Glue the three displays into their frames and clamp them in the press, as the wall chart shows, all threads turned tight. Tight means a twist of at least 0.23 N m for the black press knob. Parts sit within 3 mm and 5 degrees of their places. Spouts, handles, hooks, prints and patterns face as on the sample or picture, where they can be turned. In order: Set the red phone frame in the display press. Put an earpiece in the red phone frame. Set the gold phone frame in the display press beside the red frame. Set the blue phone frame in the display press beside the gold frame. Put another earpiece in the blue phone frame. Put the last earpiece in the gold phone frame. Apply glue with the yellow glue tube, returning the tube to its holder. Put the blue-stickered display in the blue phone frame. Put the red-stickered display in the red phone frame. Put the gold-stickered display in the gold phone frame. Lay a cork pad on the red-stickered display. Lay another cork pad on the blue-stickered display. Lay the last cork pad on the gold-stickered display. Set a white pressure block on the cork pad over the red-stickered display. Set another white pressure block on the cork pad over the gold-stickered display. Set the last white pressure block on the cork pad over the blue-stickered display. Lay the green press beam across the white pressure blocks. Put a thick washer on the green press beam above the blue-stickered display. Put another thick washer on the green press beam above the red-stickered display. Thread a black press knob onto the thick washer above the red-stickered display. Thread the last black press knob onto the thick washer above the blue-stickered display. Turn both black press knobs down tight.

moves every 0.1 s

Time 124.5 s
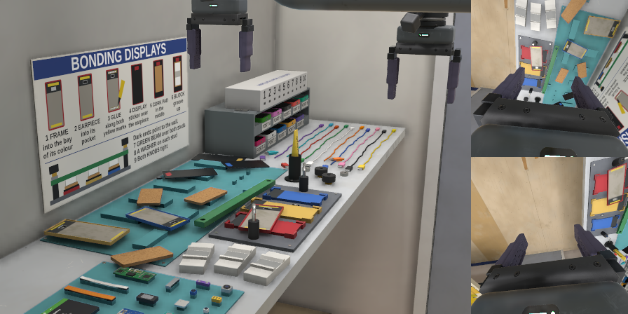C515 R586549528500600500409500541094e617428479 L493537541500600500409500541094e439431507

hold
B501499502
B503497507
B506494513
B509492520
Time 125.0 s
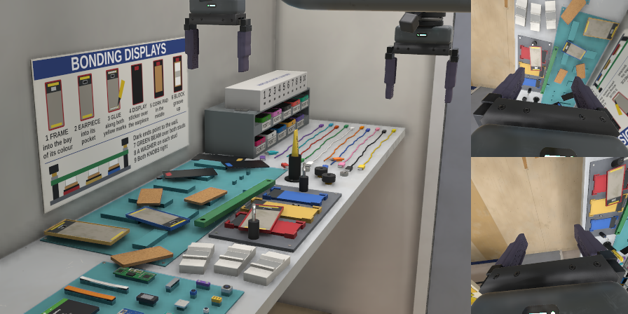C515 R585549530500600500408500539094e617428481 L492537541500600500408500539094e439431505

B513489527
B516486534
B518484540
B521482545
B524480550
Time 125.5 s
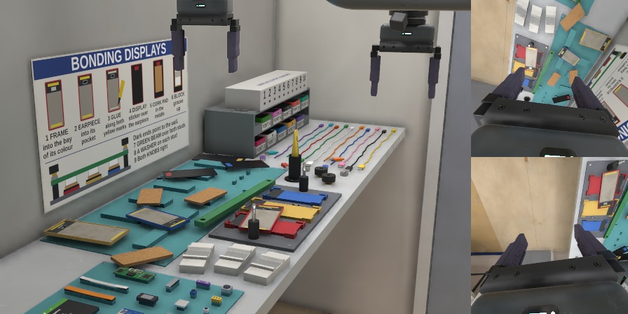C515 R580549539500600500403500526094e619428495 L487537538500600500403500526094e438431495

B526477556
B528476561
B531474565
B533473569
B535472572
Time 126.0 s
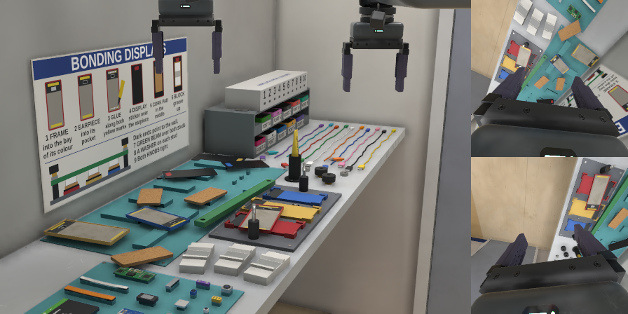C515 R568549556500600500400500499094e617428521 L478537530500600500400500499094e442431477

B536471575
B537469578
B538469580
B539469581
B540468583
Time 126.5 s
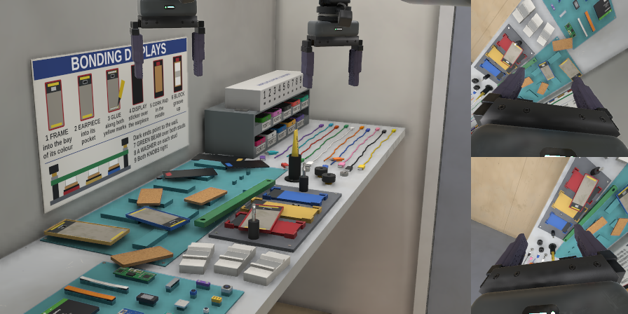C515 R548549570500600500405500469094e606428551 L471537518500600500405500469094e452431457

B539468583
B539468582
B539469580
B539469580
B537470578
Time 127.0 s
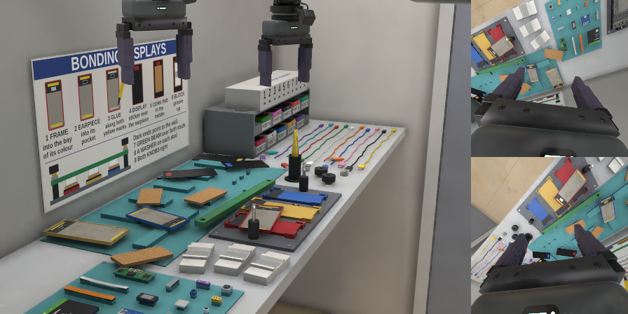C515 R527549577500600500418500443094e586428578 L468537505500600500418500443094e469431440

B535471575
B534472572
B533473569
B531474565
B528476560
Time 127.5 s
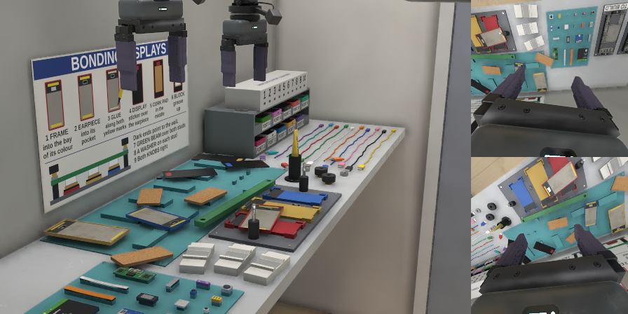C515 R504549578500600500438500421094e562428595 L469537491500600500438500421094e487431430

B526478555
B524480550
B521482545
B518484539
B515486533
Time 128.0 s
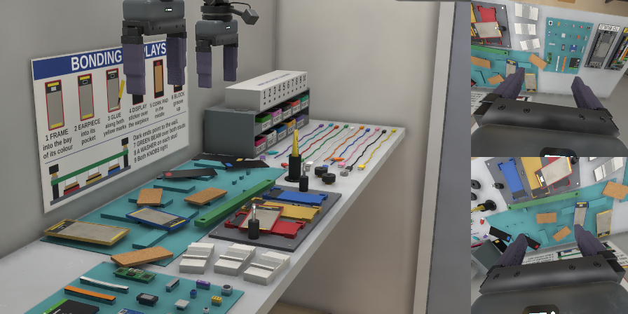C515 R490549575500600500453500412094e543428602 L471537484500600500453500412094e501431427

B512489526
B509492520
B506495513
B502497506
hold
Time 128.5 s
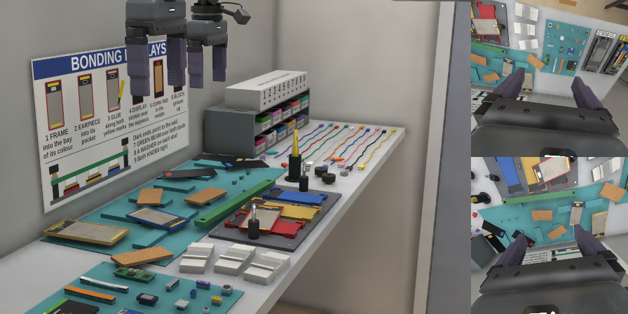C515 R486549574500600500458500409094e536428604 L472537482500600500458500409094e506431426

hold
hold
hold
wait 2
R500499502500502500500
R501498504500505500500
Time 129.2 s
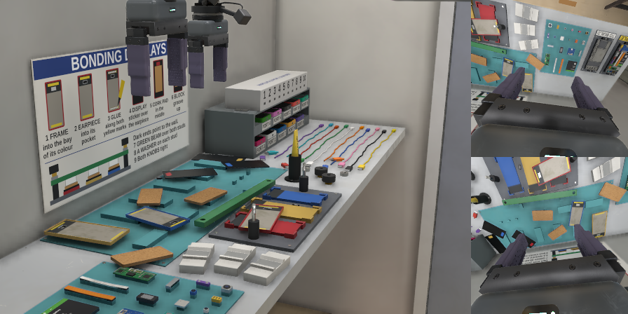C515 R487549574500600500457500410094e537428605 L472537482500600500458500409094e506431427

R501498507500508500500
R501497509500512500500
R502496512501515500500
R503495514501518500500e505495510
R504494516500521500500e506494513
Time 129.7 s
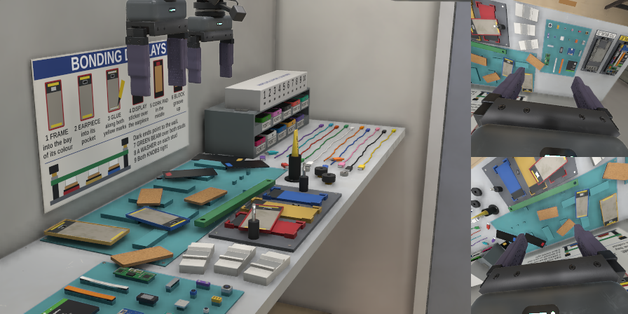C515 R488547580500600501436500423094e538427610 L472537482500600500458500409094e506431427

R504492519500524500500
R506492520501526500500
R507492521501528500500
R508492523500531500500e511495521
R509491524500534501500e512494521
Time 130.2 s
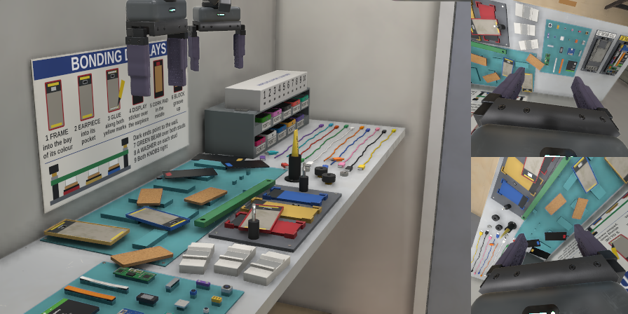C515 R491543591500600501406500466094e543425621 L472537482500600500458500409094e506431426

R511491524501535501500e513495523
R511490525500537500500e514496524
R513490526500538500500
R514490525500539500500
R516491524500540500500
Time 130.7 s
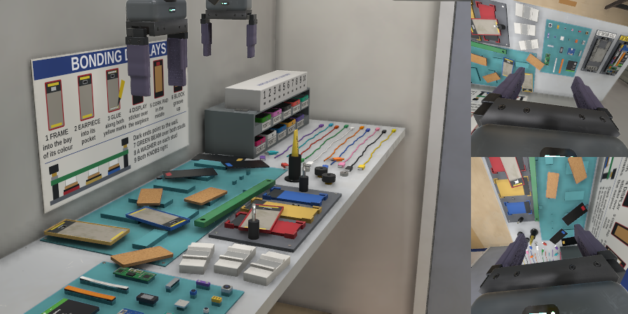C515 R497538604500600502404499530094e551423635 L472537482500600500458500409094e506431426

R517491524501541500500e520498524
R518491524501541500500e521498522
R518491523500541500500e522500523
R519492522500541500500e523501524
R520493521500541500500e523502523
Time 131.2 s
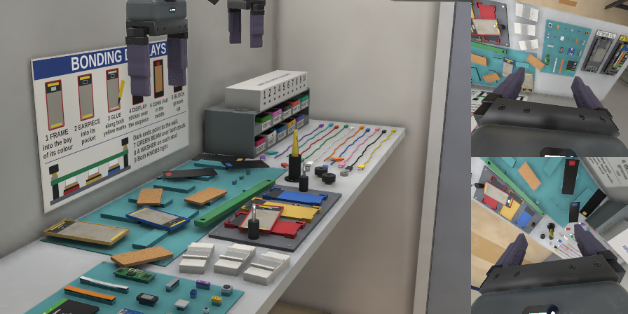C515 R508532618501600501461499592094e563423649 L472537482500600500458500409094e506431426

R520493519500540500500
R520493518500539500500
R520494517501538500500
R519495516501537500500
R518496514500535500500
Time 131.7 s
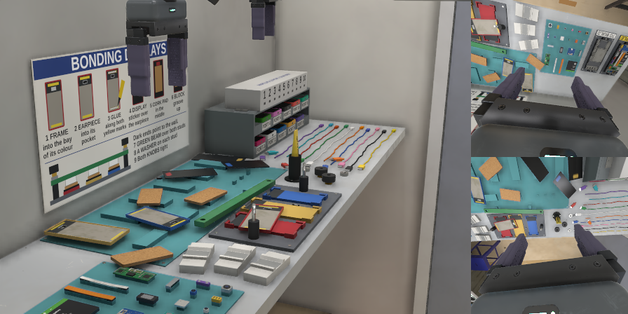C515 R519529628501600501535499594094e577425660 L472537482500600500458500409094e506431427

R518496513500533500500
R518496511500531500500
R517497510500529500500
R515497509500527500500
R513498508500524500500
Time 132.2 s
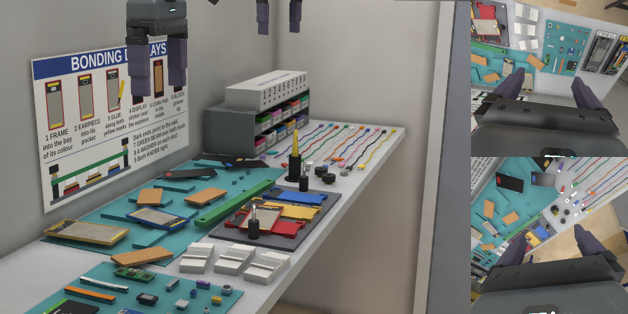C515 R528527635501600500581499559094e588429667 L472537482500600500458500409094e506431427

R513499507500522500500
R511499506500519500500
R510498505500516500500
R508499504500514500500
R506500503500511500500
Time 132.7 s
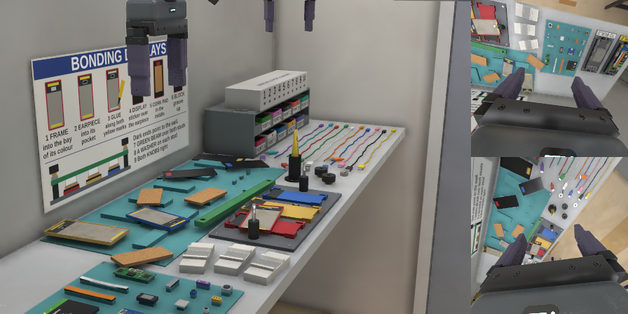C515 R534526638500600500596500527094e596432670 L472537482500600500458500409094e506431427

R505500502500508500500
R503499501500504500500
R501499500500502500500
R500500500
hold
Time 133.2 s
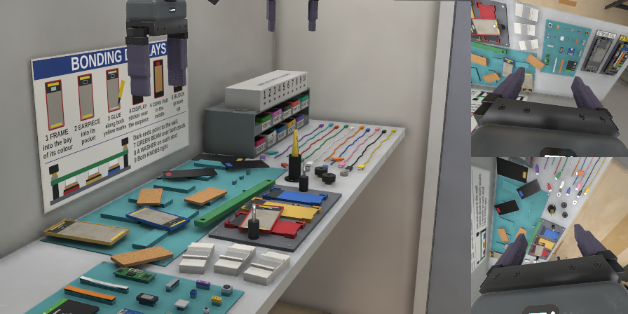C515 R536526638500600500598500518094e598433671 L472537482500600500458500409094e506431427

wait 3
L500500499
L500499498
L500499497
L500499495501501500500
L499499494
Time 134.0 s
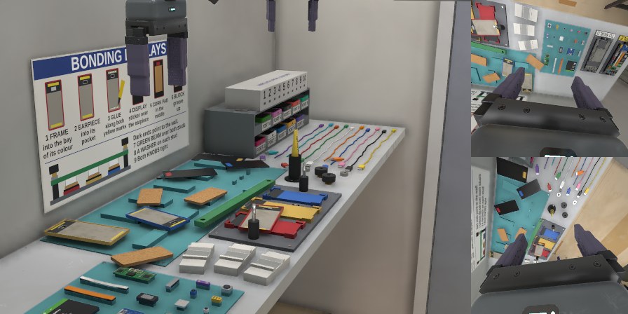C515 R536526638500600500598500518094e597433671 L472537480500600501457501410094e507432425

L499498493501500501500e507500494
L500498493502501501500e509501493
L501499493
L501499492502502500500
L501499492502502500500
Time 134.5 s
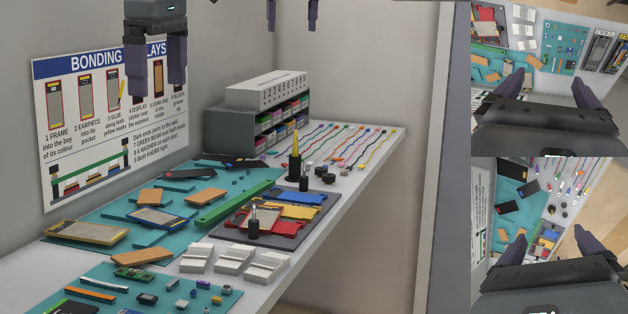C515 R536526638500600500598500518094e598433671 L472536476499600504455503411094e512434420

L502500493503502500500e510506490
L502501494504503500500
L503501495504503500500
L504502497504504500500e510512489
L504503499504505500500e509514489
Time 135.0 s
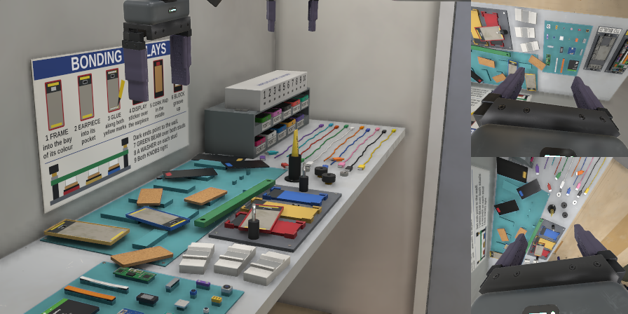C515 R536526638500600500598500519094e598433671 L474536473500599511450509414094e518439413

L505504501505506500500e509516489
L506504503506506500500e509518490
L506505506506507500500e507519491
L506506510506509500500e504520492
L506506513507510500500e502522494
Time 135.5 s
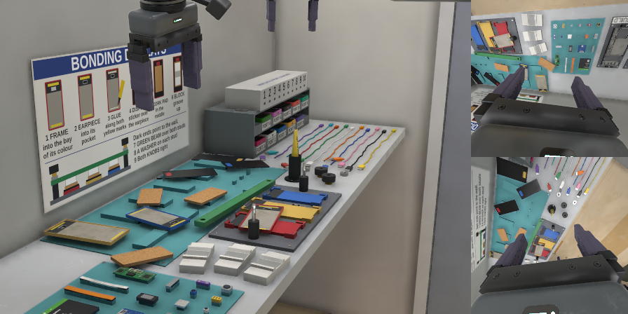C515 R536526638500600500598500518094e598433671 L477539476502598522439519423094e522449408

L507505516507511500500e500523496
L507505518507512501500e500522496
L507505521507513501500e496522499
L507503523507514501500e493521502
L507502525507515502500e491520503
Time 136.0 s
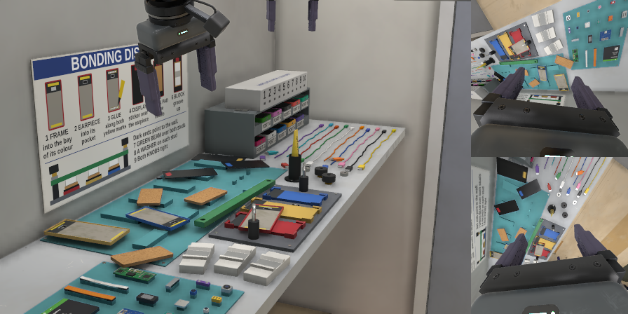C515 R536526638500600500598500518094e597433671 L480542485507594533424526441094e521461407

L507502526507516503500
L507500527506517503500
Re500501500 L508499528506518503500e485516509
L507498528506519504500e483511510
L507496529505521505500e481509513
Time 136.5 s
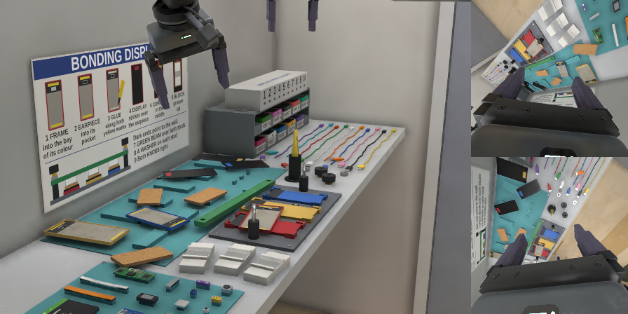C515 R536526638500600500598500519094e598433671 L484542500514590541408527470094e514470411

L507496526504520506500e482506513
L506496522503520506500e482503514
L506495521502520506500e480499516
L505494519502520506500e480495516
L504494516501520507500e482494516
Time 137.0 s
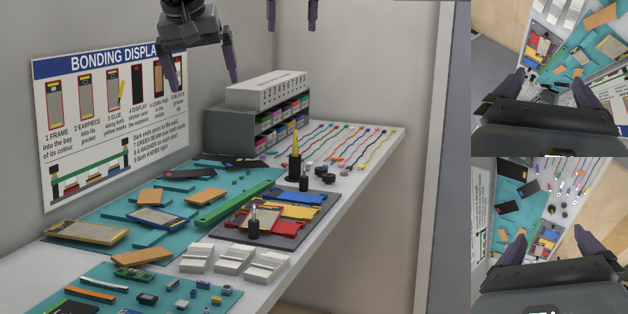C515 R536526638500600500598500518094e597433671 L488539514520590539402516515094e503471419

L503494513500519507500e482491516
L502494510499518507500e484488515
L501494507498518507500e486485516
L500494505497517507500e486483515
L498494502497516507500e490482515
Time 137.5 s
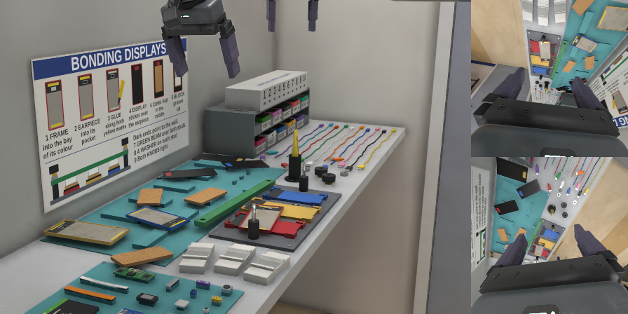C515 R536526638500600500598500518094e598433671 L489536519520593531411505545094e494464428

L497494500497515507500e492482513
L496494498496514507500e493480512
L494494497495513507500e493480512
L494494495495512507500e495482512
L493493494495511506500e497480509
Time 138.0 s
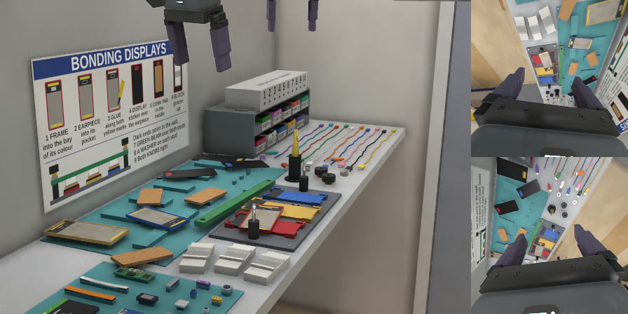C515 R536526638500600500598500519094e597433671 L486532518513598517428497570094e491453435

L493493493495510505500e499479507
L492493493496509505500e501480507
L493494493496508505500e501483507
L493494493495507505500e500485506
L493494493496506504500e501486506
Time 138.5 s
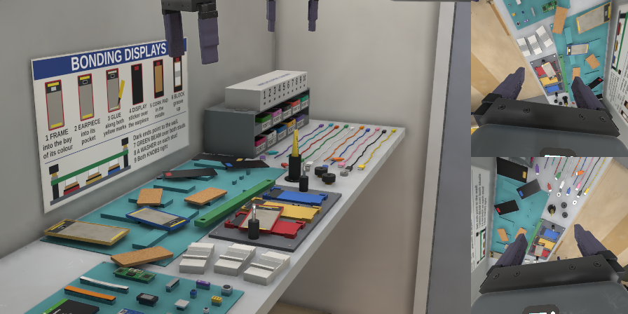C515 R536526638500600500598500519094e598433671 L483529514506599508440498580094e491443439

L494494493496505503500e502486503
L495495494497504503500e502489504
L496496495497504503500e502490502
L496497495498503502500e502493502
L497497497498502501500
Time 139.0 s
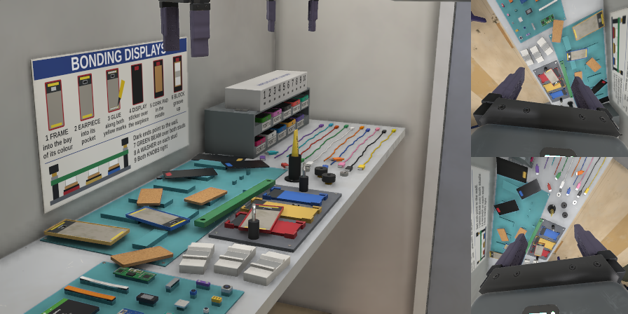C515 R536526638500600500598500518094e598433671 L479526511501600501448499585094e492437440

L499498498
hold
L500500500
hold
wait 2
R500502500 L500502500
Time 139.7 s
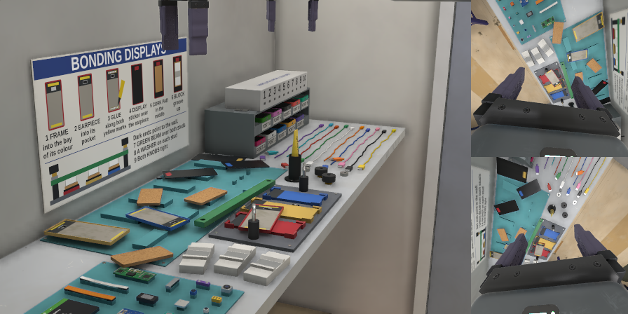C515 R536526638500600500598500518094e598433671 L479526510500600500449500586094e492437441

R500507500e500506500 L500507500e500506500
R500513500e500514500 L500513500e501513500
R500519500e500520500 L500519500e501519500
R500524500e499522500 L500524500e500522500
R500526500e498523501 L500526500e499524500
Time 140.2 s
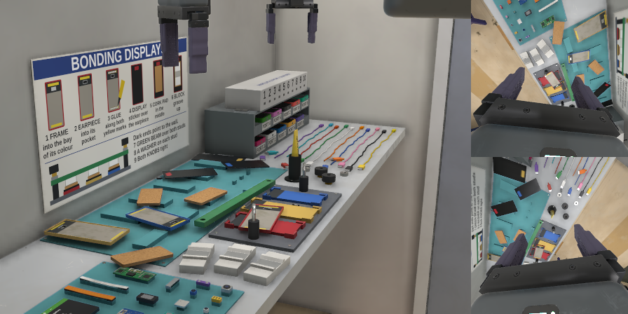C515 R536535638500600500598500518094e597441671 L479535510500600500449500586094e492445441

R500523500e499522501 L500523500e499522500
R500520500e500520500 L500520500e500520500
R501520500e500520500 L500519500e500520500
R501520500e500520500 L500520500e500520500
R500519500e500520500 L500520500e500520500
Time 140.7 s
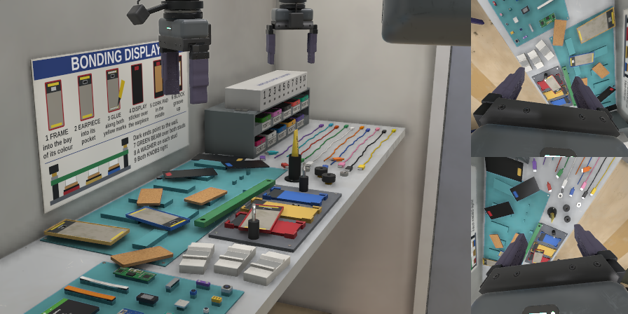C515 R536547638500600500598500519094e597453671 L479547510500600500449500586094e491456441

R500519500e500519500 L500519500e501519500
R500520500e500520500 L500519500e501519500
R500520500e500520500 L500519500e500520500
R500519500e500519500 L500519500e500520499
R500518500e500519500 L500519500e500519499
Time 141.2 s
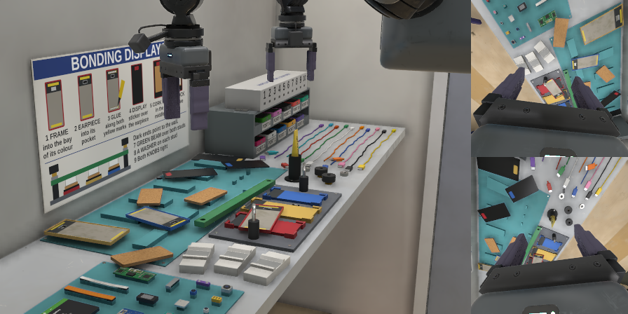C515 R536558638500600500598500519094e597464671 L479558510500600500449500586094e491467441

R500516500e501518500 L500516500e501518499
R500510500e502514499 L500510500e502514499
R500504500 L500504500
hold
R499500500
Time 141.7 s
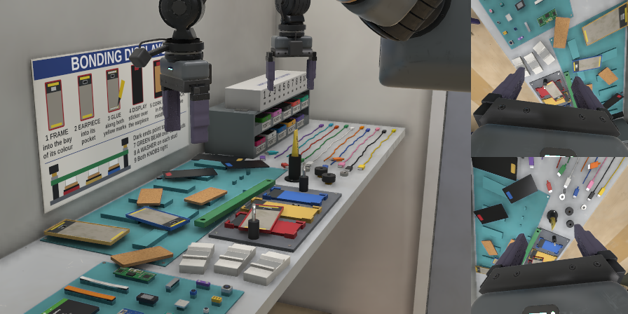C515 R536562638500600500598500519094e598470671 L479562510500600500449500586094e492473441

hold
hold
L502499503500505500484
L506499506500512500500
L512505512501524500500
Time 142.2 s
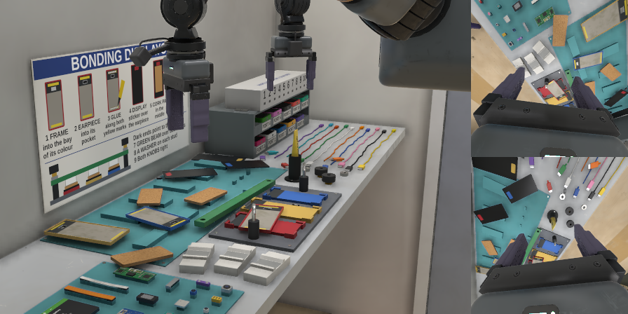C515 R536562638500600500598500518094e597470671 L480562512500600500456500590094e491472442

L517514518501534500500
L521521521501541500500e489500522
L523526523502545500500e488501526
L523529523502546501500e486505529
L523530524502546501500e485508533
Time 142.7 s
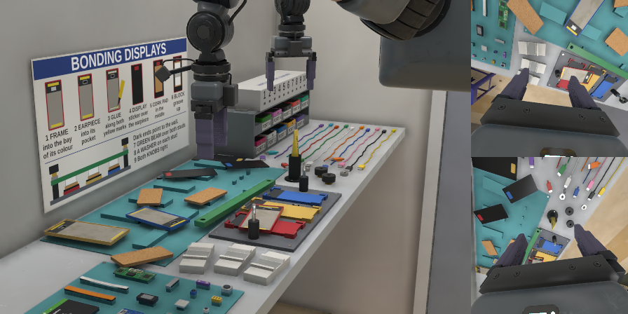C515 R536562638500600500598500519094e597470671 L492574523500600502533498594078e485473455

L523532524502546501500e486510537
L523533524502546501500e487512539
L524534523503546501500
L523535523503546502500e489530536
L522536522502545502500e490534534
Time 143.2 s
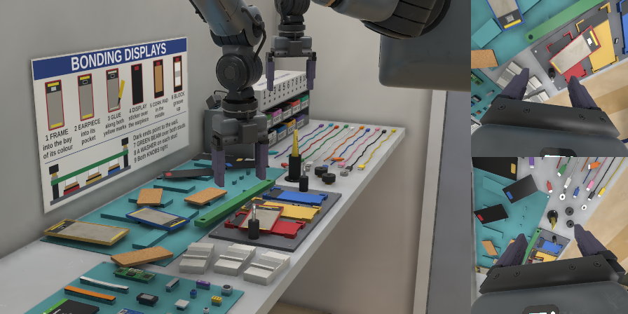C515 R536562638500600500598500518094e597470671 L504593536501600505594497533078e478483477

L521536522502542502500e494529536
L517531518502534502500
L512526512502525502500
L507520507501515501500
L504512503500507500500
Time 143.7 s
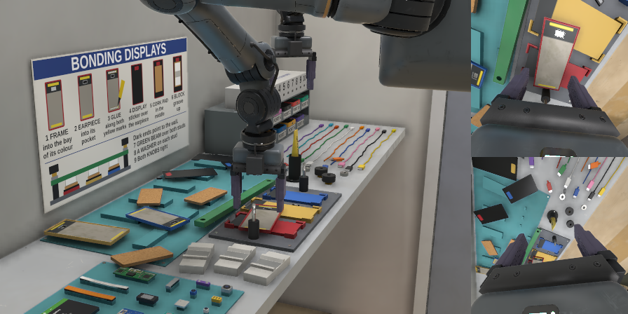C515 R536562638500600500598500519094e597470671 L513609545501600507597500476078e476496492

L501506501500503500500
hold
L500500500
hold
hold
L500504500
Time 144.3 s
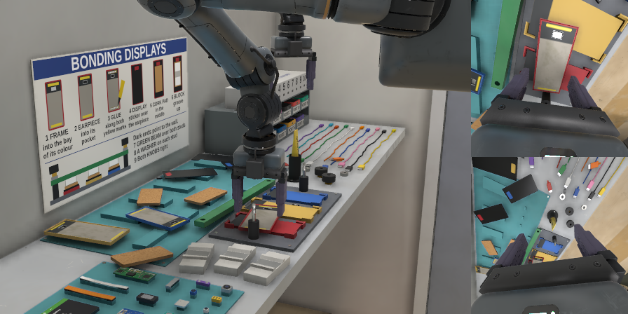C515 R536562638500600500598500519094e597470671 L513610545502600507596500474078e476497493

L500508500
L501511501
Re500500500 L500513502e499514499
L500510501e499517495
L500506500e498512494
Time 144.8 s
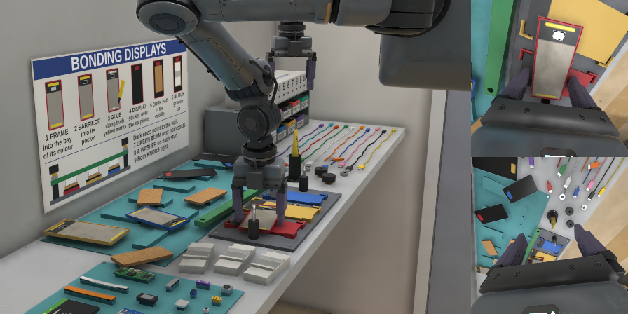C515 R536562638500600500598500519094e597469671 L513616546502600507596500474078e476503493

L500503500
hold
hold
L500501500501500500484
hold
hold
